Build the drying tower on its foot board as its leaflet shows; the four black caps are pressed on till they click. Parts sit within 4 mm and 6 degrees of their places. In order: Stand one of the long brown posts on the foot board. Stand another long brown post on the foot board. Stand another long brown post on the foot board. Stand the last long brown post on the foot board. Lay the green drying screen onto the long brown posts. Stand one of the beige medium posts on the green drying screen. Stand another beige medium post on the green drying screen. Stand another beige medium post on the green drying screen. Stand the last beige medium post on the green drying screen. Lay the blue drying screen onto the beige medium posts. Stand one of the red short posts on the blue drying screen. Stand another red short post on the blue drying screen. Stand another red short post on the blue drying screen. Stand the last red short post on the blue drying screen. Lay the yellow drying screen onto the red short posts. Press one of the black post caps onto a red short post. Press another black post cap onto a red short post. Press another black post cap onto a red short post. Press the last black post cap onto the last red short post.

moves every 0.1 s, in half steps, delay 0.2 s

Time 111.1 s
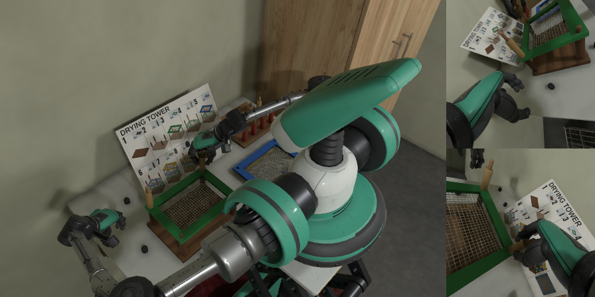C545 R489742477497600501401497514020t515530624i524564625m506565625r489543556l478542551e590693514 L423753410500600506466506406048t514484624i523422625m506422625r490460566l478461559e465683325

R501436501i500506500r501497504l501498504e495462506
R505420507r500500505l500499505e500452508
R519432533r500500504
R537460563m500501500r500501503l500500503
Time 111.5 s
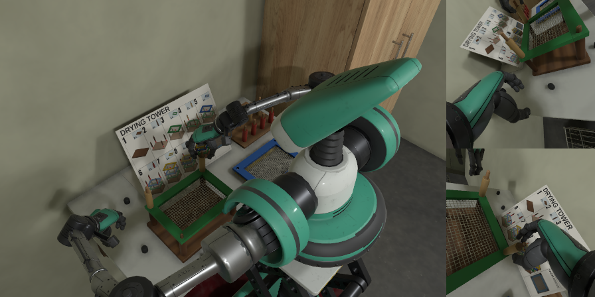C545 R489732477497600501401497515035t515522624i524572625m506571625r490540561l479539555e590689514 L423753410500600506466506406048t514484624i523422625m506422625r490460566l478461559e465683325

R547490586r500500502
R551510595r500500502l500500501
R553522597
R551522595
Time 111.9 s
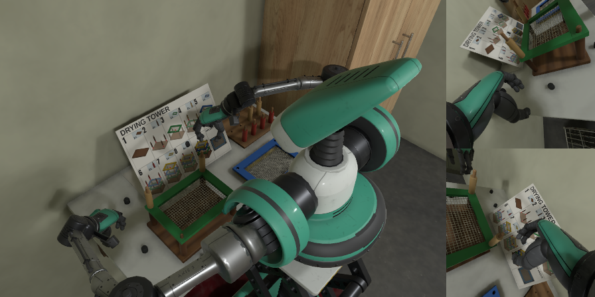C545 R495724491497600501401497514036t515522624i524572625m506572625r490540565l478539559e599684516 L423753410500600507466506406048t514484624i523422625m506422625r490460566l478461559e465683325

R550520594499500499500
R550520597e551488492
R551522598
R553522597
